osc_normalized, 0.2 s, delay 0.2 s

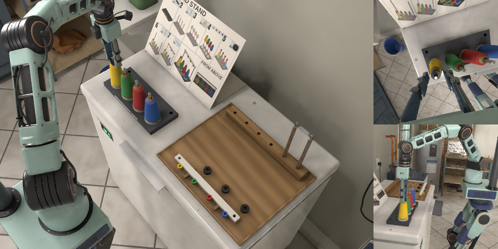R 492 380 162, 0 -1 -100, -9 -100 1, 44. Base. Camera -35 -553 1209, 40 42 -82, 72 -70 -1

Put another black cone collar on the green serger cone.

[0.004, -0.022, 0.159, 0.000, 0.000, 0.000, 0.36, 0.000, 0.000, 0.000]
